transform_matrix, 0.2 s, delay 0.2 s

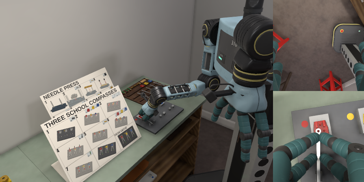R 440 -204 51, 24 -43 -87, -87 -49 0, 0, tips 18 -5 131, 19 8 131, -19 9 131, -19 -10 131. L 352 448 468, 0 0 -100, 0 -100 0, 112, tips 19 66 131, 19 -66 131, -19 -66 131, -19 66 131. Base. Camera 622 794 814, -12 -85 -51, -98 17 -5
right matrix: 0.430 -0.869 0.244 0.440 -0.753 -0.494 -0.434 -0.204 0.498 0.003 -0.867 0.051; gripper: 0.000; thumb: 0.018 -0.005 0.131; index: 0.019 0.008 0.131; middle: -0.019 0.009 0.131; ring: -0.019 -0.010 0.131
left matrix: 1.000 -0.001 -0.002 0.352 -0.001 -1.000 -0.002 0.448 -0.002 0.002 -1.000 0.468; gripper: 0.112; thumb: 0.019 0.066 0.131; index: 0.019 -0.066 0.131; middle: -0.019 -0.066 0.131; ring: -0.019 0.066 0.131
base: 0.000 0.000 0.000

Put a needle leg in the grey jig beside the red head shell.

right matrix: 0.430 -0.869 0.244 0.440 -0.753 -0.494 -0.434 -0.204 0.498 0.002 -0.867 0.045; thumb: 0.019 -0.008 0.130; index: 0.019 0.009 0.130; middle: -0.019 0.008 0.130; ring: -0.019 -0.009 0.130
left matrix: 1.000 0.000 -0.001 0.352 0.000 -1.000 -0.002 0.449 -0.001 0.002 -1.000 0.468
